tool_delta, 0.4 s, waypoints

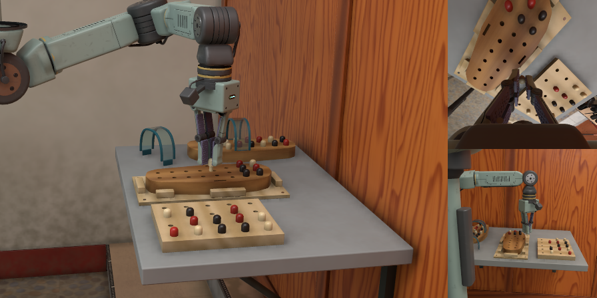R -11 372 1193, 0 100 0, 79 0 -61, 11. Camera 465, 1 29 96, 100 -3 0

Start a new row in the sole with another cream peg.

R560504511500501500489
